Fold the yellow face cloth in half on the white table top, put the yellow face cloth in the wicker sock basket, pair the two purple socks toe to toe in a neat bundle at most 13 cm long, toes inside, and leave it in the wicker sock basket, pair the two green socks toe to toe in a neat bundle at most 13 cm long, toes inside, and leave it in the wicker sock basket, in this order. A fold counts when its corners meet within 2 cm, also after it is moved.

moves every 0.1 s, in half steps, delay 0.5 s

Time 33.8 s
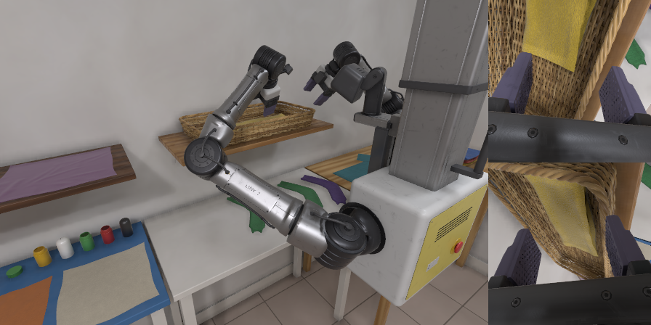C524 R566544502449577538534558426068e651558511 L516544474492577563547558434071e471561404

R518584485493492498500 L513584483495512497500
R509598497492490494500 L504598492491512499500
R504606501490490491500 L499606498489512499500
R503608501490490491500 L497608499487512498500
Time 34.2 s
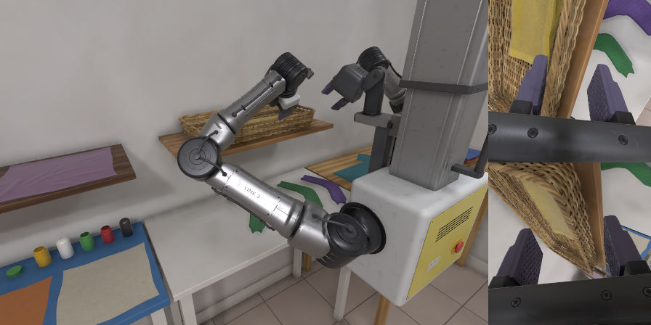C524 R578548490440570538531565430056e664560512 L529548461497570571544565438043e468562399

R503608501489490493500 L497608497487514498500e478562484
R505608503489490491500 L495608497489514498500e480562477
R505606503490490491500 L497606497489512498500
R503606503490490491500e522558503 L500606500487512500500
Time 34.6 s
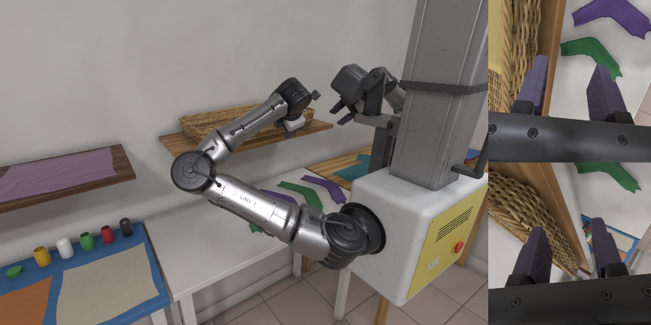C524 R582567487439573531537561430042e670572515 L531567457503573568539562432043e463573397

R504602507492490490500 L506600504487512500500
R508596510492492490500 L516596509487512500500
R508586516492492490500 L529588518487512500500
R509580520494492487500 L541582526486512503500
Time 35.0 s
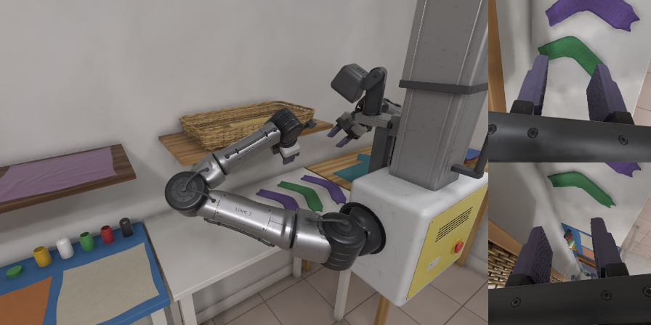C524 R583590487442579521546552428042e674586518 L530590457511578561533555423043e458587393

R511574528495492485500 L554574535485512505500
R513568532495492485500 L562566540485510505500
R513562533495492485500 L569562542485510505500
R514560535494492483500 L572560543485510505500
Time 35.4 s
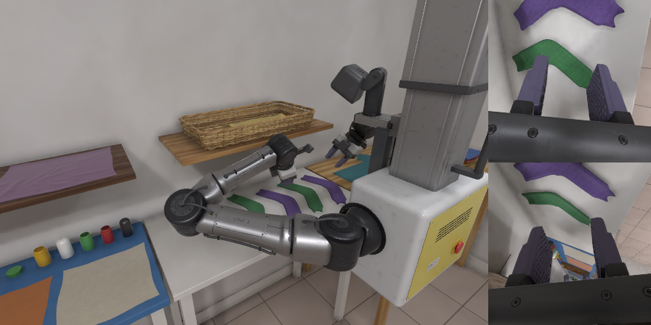C524 R584611489447584512554545429042e679598518 L533611458516584552526548416043e458598397

R513558538494492483500 L574560545485512505500
R510558541497492484500 L574556545485510505500
R504550549499494484500e496512501 L572550543485510505500
R495542561499494484500e483506506 L571542541485508507500
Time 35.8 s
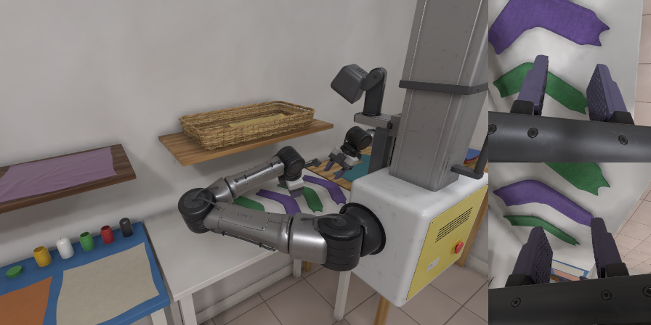C524 R586627495455589505563535431042e683606516 L544627466517589541517539409043e466605415

R484530577499496484500e472502511 L570530540486506509500
R478522590501496483500 L569522536486506509500
R474516597502498482500 L568516534486506509500
R471516601503498484500 L568516534486504509500
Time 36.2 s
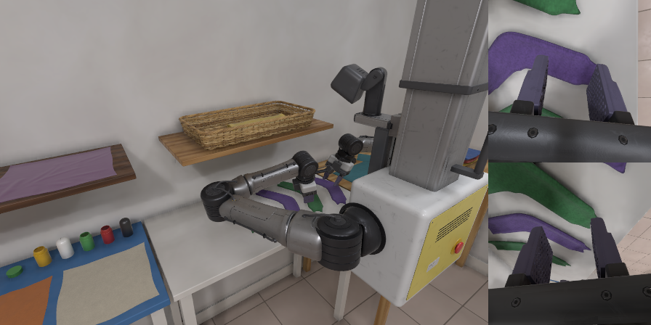C524 R588639503467594500571525434042e683610516 L560639475516594529508528404043e480610434

R471514601503498484500 L568516534488504508500
R471512601503496484500 L568514534488504508500e584490543
R471512601503496484500 L568514534487506511500
R472514598503498484500 L567514535487506511500
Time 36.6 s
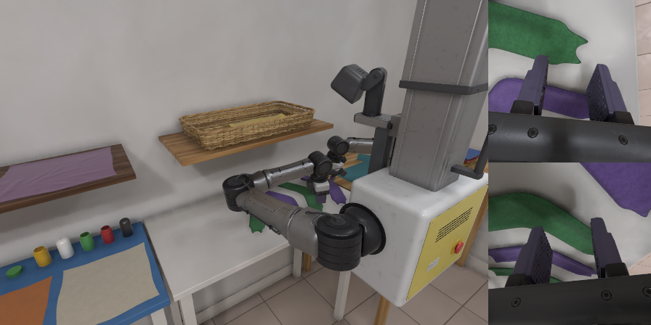C524 R585646520479598498575515436042e674610519 L575646483512598518502518402043e496611448

R477512582504498486500 L556512528490504508500
R482508559503498491500 L540508518493502504500
R488502534503500495500e470490499 L520504508
Re491492499
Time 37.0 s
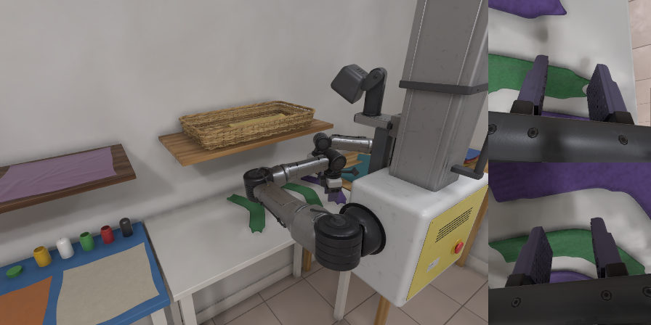C524 R579649542491600499578506438042e660610522 L590649491505600508498508400043e515609457

hold
L500502500
hold
hold
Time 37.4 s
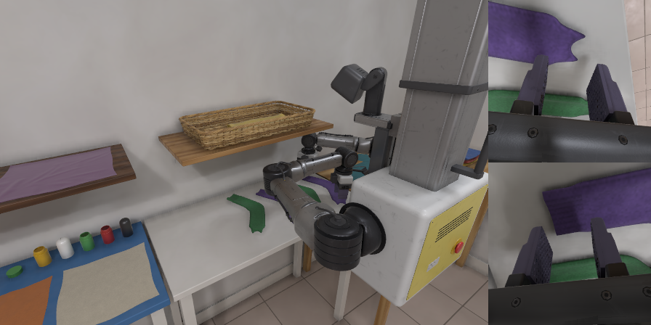C524 R575652557500600499580500439042e648609522 L600651496500600500495500400043e527609461

hold
R498498501
hold
hold
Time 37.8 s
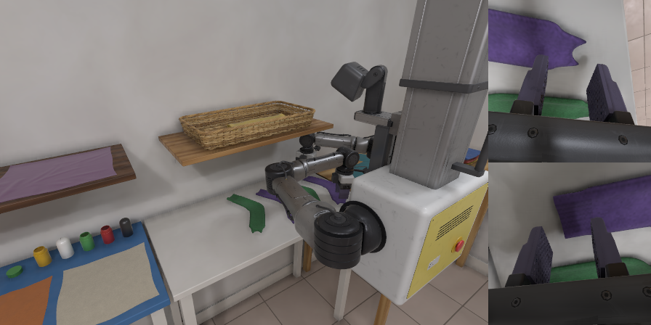C524 R575651558500600500579500439042e648608522 L601651496500600500495500400043e527608461

hold
R500520500 L500518500
R499536498500498500500 L502536499
R499542498 L502542499500498500500
R499534498 L502534499
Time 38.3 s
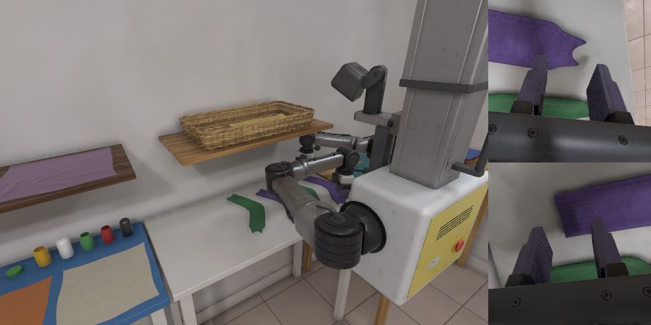C524 R574651558500600500579500439042e648608522 L601651496500600501495501400043e527608461

R500526500 L501526502
R500520500500500500460 L499520503500500500460
R504512499500500500460 L499512504500500500460
R507504496500500500460 L501504508500500500490
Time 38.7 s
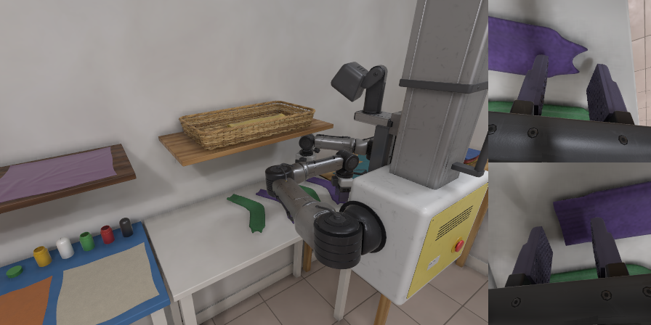C524 R574657558500600500580500440042e648611522 L601657496500600501495501400043e527612461

R511502494 L501502510500500500490
R510502492500500500464 L501502510498500501490
R508502493 L501502508498500501490
R508500493 L501500510500500500490
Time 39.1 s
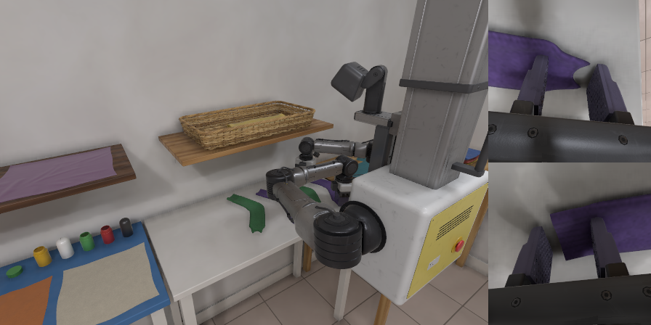C524 R574661557500600500580500440042e648613522 L601661497500600501495501400042e527614460

R508500493 L499500511500500500490
R508502493 L501502508500500500490
L501502504500500500490
L501500502500500500490
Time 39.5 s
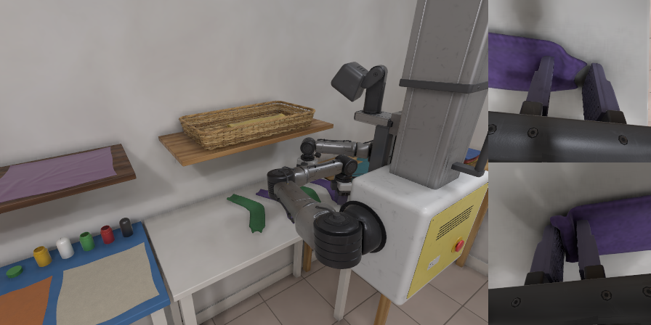C524 R576661556500600500580500440009e650613522 L601661499500600500495500400031e529614461

hold
L500502500500500500492
L499502498500500500494
L499502498500500500494
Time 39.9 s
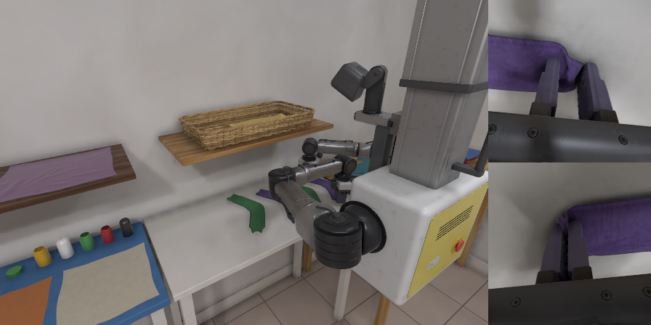C524 R578661555500600500580500440003e652614522 L601661501500600501495501400022e530614461

hold
hold
R497480497 L497480497
R494458494 L494458496
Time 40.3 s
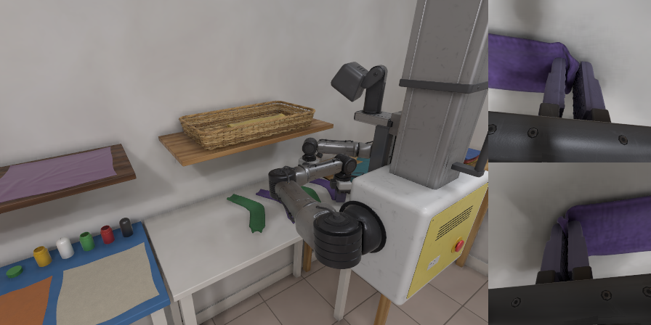C524 R578661555500600500580500440003e652614522 L601661501500600501495501400006e530614461

R487436494 L490438495
R485428492 L485428494
R475432487500498500500e476464504 L477432489500498500500
R462446481e471464501 L466446482
R444466470500498500500e455476498 L448466471498496501500e445478487
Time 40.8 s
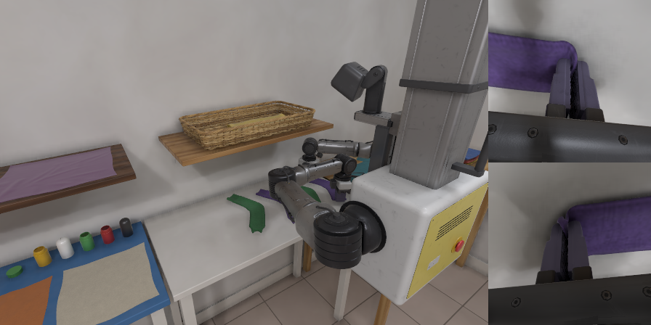C524 R577658555500600500580500440003e652612522 L601658500500600501495501400005e529612461

R428482461500496500500 L435482463
R417494454500494500500 L425492458500496500500
R412498452500496500500 L422500457500496500500
R410502452500496500500 L420502455498496501500
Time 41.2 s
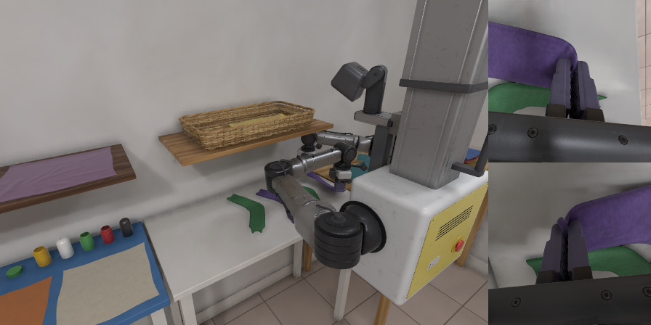C524 R573644552500600500580500440003e648605523 L597645498500600501496501400005e523605460

R410502452500494500500 L420502455498494501500
R410502452500494500500 L420502455
R410500452500496500500 L420502457500496500500
R412500452500496500500e417490467 L420500457500494500500
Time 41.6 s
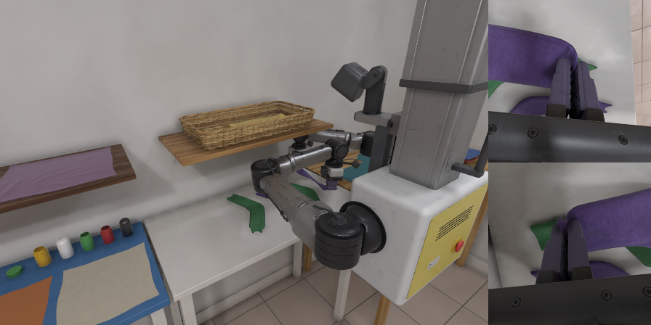C524 R558641544500600500582500443003e633604521 L583641491500600501499501400005e507604454

R415500455501496502500 L425500458
R430500462501496502500 L437502464498496501500
R451502472500496500500 L456502475
R475500487 L477500487e480492479
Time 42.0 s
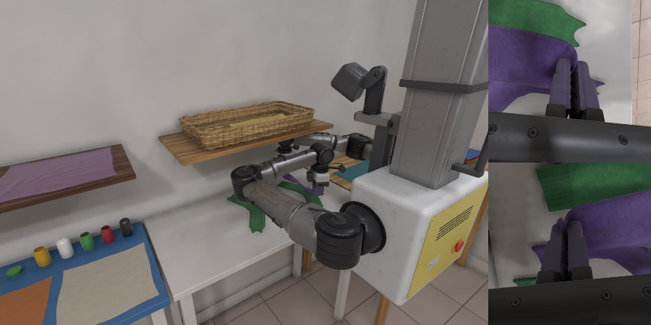C524 R538641534500600500584500446003e615604516 L566641481500600501502501400005e491605444

R492500496
hold
hold
hold
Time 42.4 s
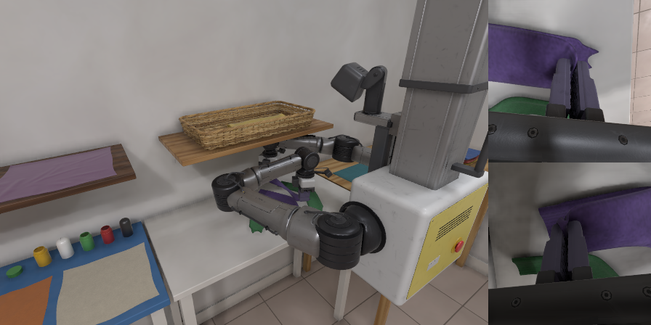C524 R522641525500600500585500448003e601602509 L551641473500600500506500400005e479606434

hold
hold
hold
R500502500
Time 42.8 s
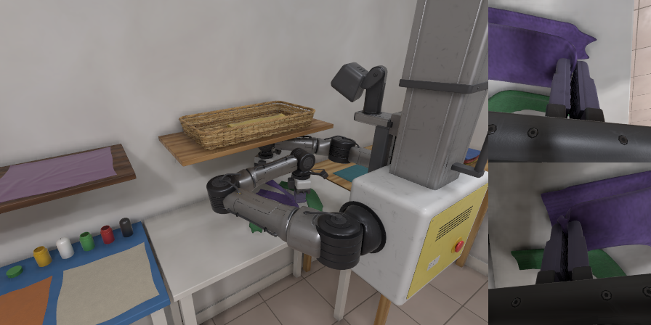C524 R520641524500600500586500448003e600602508 L549641472499600500506500400005e478605433

hold
hold
hold
R500518500 L500520500
R497540499 L497540499
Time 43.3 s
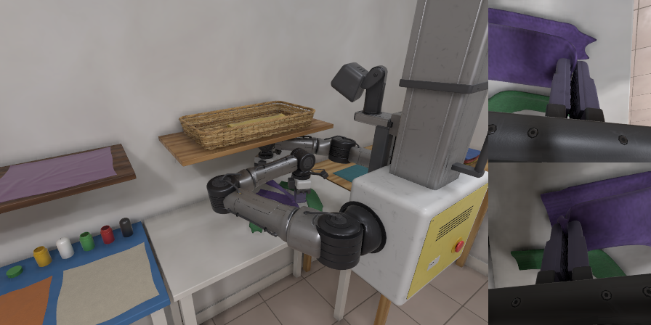C524 R520641524500600500586500448003e600602508 L549641472499600500506500400005e478605433

R494554496 L494552496
R489554493 L489552493
R487552494 L485552492
R487548494 L485550492
R489542493 L490542495
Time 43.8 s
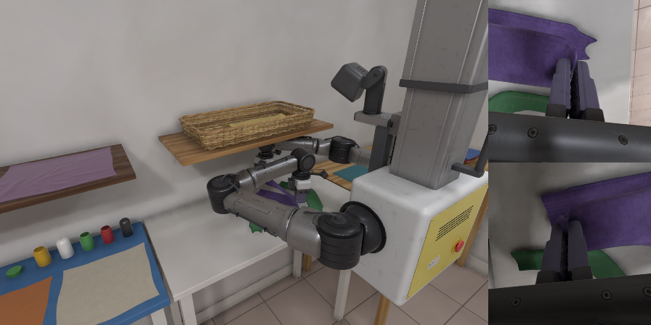C524 R520644524500600500586500449003e600605508 L549644472500600500506500400005e478608432

R494532496500500500540 L495532497500500500540
R496518501500500500540 L499518498502500499540
R495506504500500500540 L501506496500500500540
R493502504500500500539 L499502492500500500540
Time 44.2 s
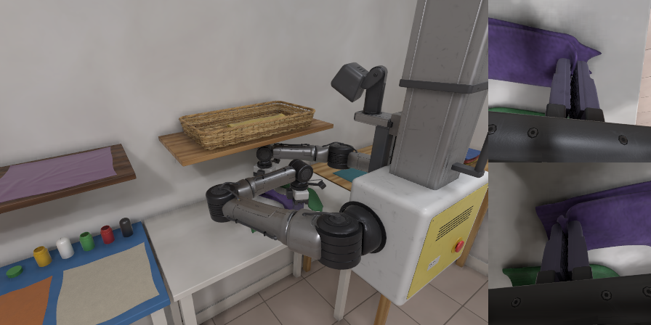C524 R518655523500600500586500449003e597611506 L547655471499600500506500400005e476614429

R491502505 L500502487500500500534
R489502506 L502502482
R487502506 L502500482
R487502506 L501500485
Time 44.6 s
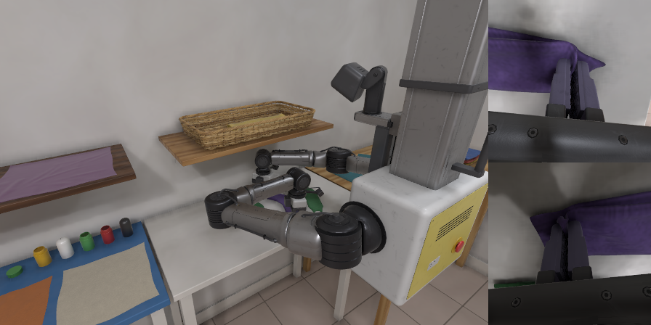C524 R516661522500600500586500448011e596613505 L546661470500600501506501400007e476617428

R490498508 L500498487500500500507
R495480504 L500486494
R502460499e507474508 L501472497504500501506
R519450494503500501500e532472527 L501466502
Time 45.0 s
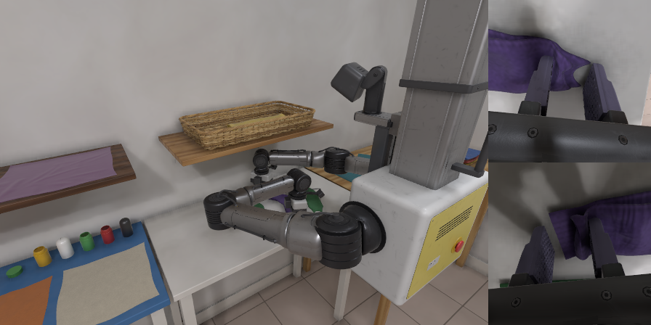C524 R514661524500600500586500448046e592613502 L546661467500600501506501400043e475617426

R537456485503498503500e555482543 L501470502504500501500
R563474473501498504500e584498554 L501484504
R584488461502496506500e606504559 L501494504502500499503
R597494457504496505500
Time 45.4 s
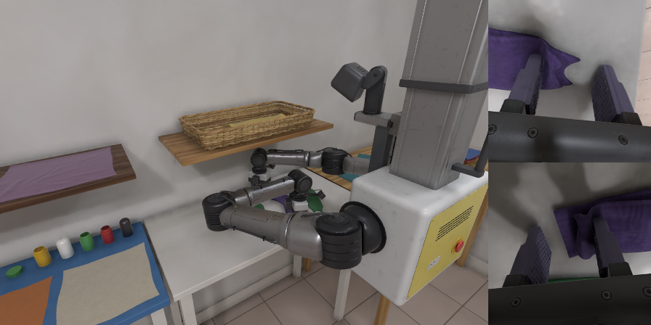C524 R512658524500600500586499449046e591610502 L546659465500600501506501400057e474615426

R601496455504496505500 L501500504502500499500
R600496453504496505500
R600496453502496506500 L499500503502500499504
R601496455502496506500 L499500504
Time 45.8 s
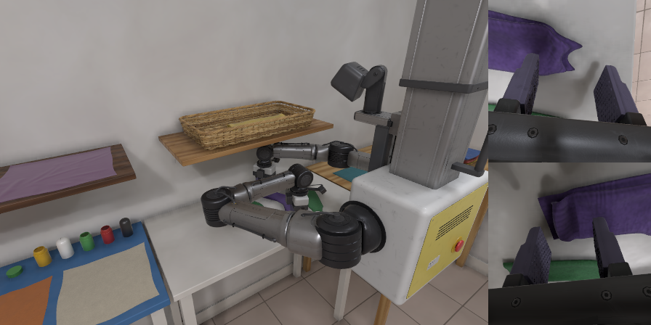C524 R522650520498600502586503450046e607608512 L546654466499600504506504400062e474613426

R601496455504496505500
R601496455504496505500 L501500504501500502500
R598494454504496505500 L499498504503500501503
R598494454504496505500e591494501 L499498504
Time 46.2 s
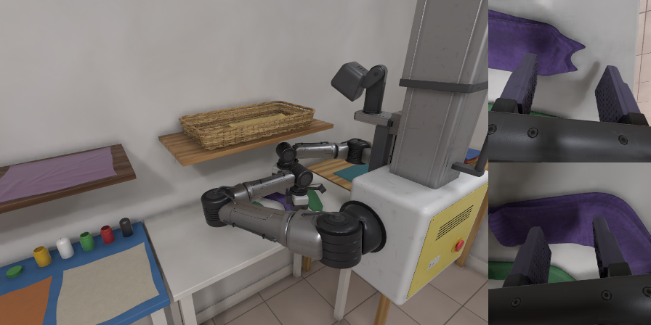C524 R543649511493600506588509453046e629610520 L546654466500600505506505400066e474613426

R597496457504496505500
R583496464501496504500 L501500502
R564496472501496504500 L501500504
R535498484 L499500503
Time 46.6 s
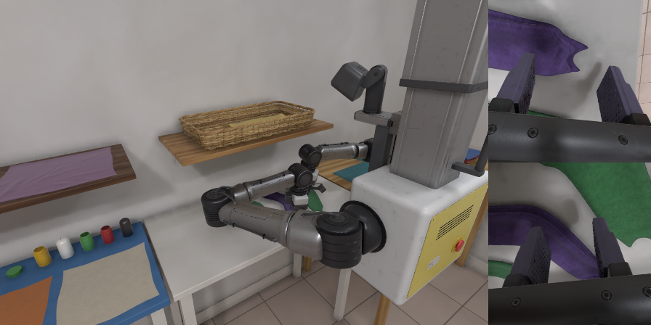C524 R564648501488599509588514455046e649611522 L546654467499600506506506400069e474613426

hold
hold
hold
L501516502500504500500
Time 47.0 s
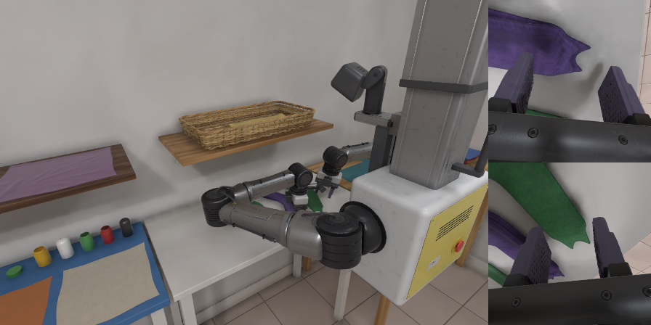C524 R583647493484598511589519458046e666610521 L546653468500600507506507400069e474613426

L499530504500508500500
L499532503500508500500
L498526501
R500500500 L500520500
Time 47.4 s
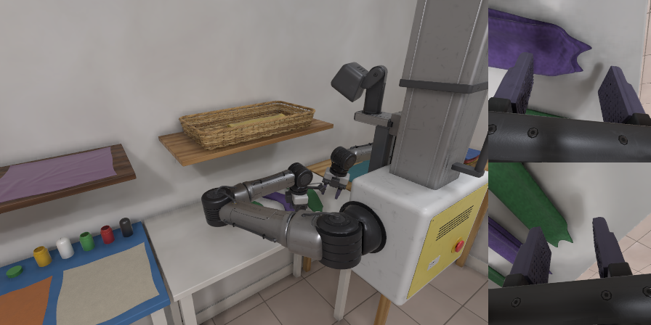C524 R585647491483598511589520459046e667610521 L546653468499600507506507400069e474613426

L501518502500500500460
L500510506500500500460
L499506511500500500460
L499504515
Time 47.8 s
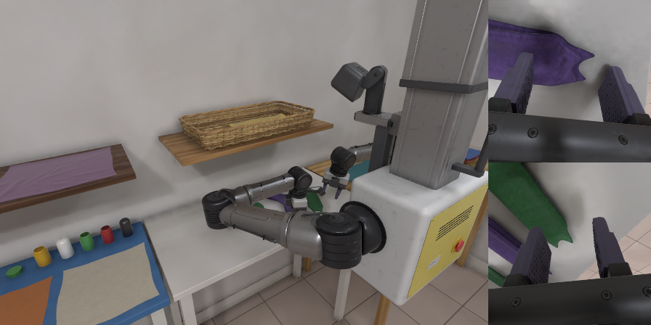C524 R586647491484598511589519459046e667610521 L546659468500600507501507400069e474616426

L500504519504500501460
L501504515503500501460
L499502511500500500490
L499502511500500500490
